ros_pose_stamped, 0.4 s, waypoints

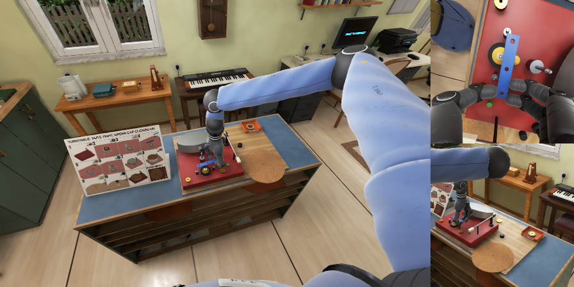R 695 -78 959, 1 0 -100, 93 37 1, 16, tips 0 -20 158, 15 21 160, -15 17 160. Base. Head -7 46. Camera 139 -14 1676, 69 -8 -72, -12 -99 0
pose: {position: {x: 0.6951, y: -0.0783, z: 0.9591}, orientation: {x: 0.561, y: 0.828, z: 0.002, w: 0.002}}
gripper: {position: 0.0162}
thumb: {thumb_x: 0.0000, thumb_y: -0.0200, thumb_z: 0.1583}
index: {index_x: 0.0152, index_y: 0.0206, index_z: 0.1604}
middle: {middle_x: -0.0152, middle_y: 0.0167, middle_z: 0.1596}
base: {forward: 0.0000, left: 0.0000, turn_left: 0.000}
head: {pan: -0.118, tilt: 0.799}

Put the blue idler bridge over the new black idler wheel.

pose: {position: {x: 0.6792, y: -0.0691, z: 0.9574}, orientation: {x: 0.592, y: 0.806, z: 0.026, w: -0.002}}
gripper: {position: 0.0014}
thumb: {thumb_x: 0.0000, thumb_y: -0.0167, thumb_z: 0.1569}
index: {index_x: 0.0152, index_y: 0.0167, index_z: 0.1586}
middle: {middle_x: -0.0152, middle_y: 0.0140, middle_z: 0.1587}
base: {forward: 0.0000, left: -0.0001, turn_left: 0.000}
